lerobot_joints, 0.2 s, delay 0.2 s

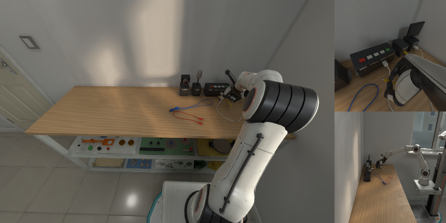R joints 25 23 91 -1 37 23, 726 -238 58, 23 39 -89, 59 -79 -19, 0, tips 25 52 155, 26 78 156, 9 64 89, -15 61 79, -31 59 72. Torso joints 365. Base. Camera 23 158 614, 71 2 -71, 3 -100 0
{"j1.pos": 25.3, "j2.pos": 23.3, "j3.pos": 91.4, "j4.pos": -0.5, "j5.pos": 36.7, "j6.pos": 22.5, "grip.pos": 0, "thumb_x.pos": 24.7, "thumb_y.pos": 52.4, "thumb_z.pos": 154.5, "index_x.pos": 26.1, "index_y.pos": 78.0, "index_z.pos": 156.5, "middle_x.pos": 9.1, "middle_y.pos": 63.9, "middle_z.pos": 88.6, "ring_x.pos": -14.5, "ring_y.pos": 60.6, "ring_z.pos": 79.5, "little_x.pos": -31.1, "little_y.pos": 59.1, "little_z.pos": 72.4, "t1.pos": 364.8, "forward.pos": 0.0, "left.pos": 0.0, "turn_left.pos": 0.0}

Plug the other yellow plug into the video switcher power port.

{"j1.pos": 23.5, "j2.pos": 29.7, "j3.pos": 81.6, "j4.pos": -24.9, "j5.pos": 46.8, "j6.pos": 57.3, "grip.pos": 0, "thumb_x.pos": 25.8, "thumb_y.pos": 62.1, "thumb_z.pos": 150.3, "index_x.pos": 28.0, "index_y.pos": 69.6, "index_z.pos": 152.4, "middle_x.pos": 9.1, "middle_y.pos": 63.9, "middle_z.pos": 88.5, "ring_x.pos": -14.9, "ring_y.pos": 61.0, "ring_z.pos": 78.8, "little_x.pos": -30.1, "little_y.pos": 58.2, "little_z.pos": 73.1, "t1.pos": 364.8, "forward.pos": 0.0, "left.pos": 0.1, "turn_left.pos": 0.0}
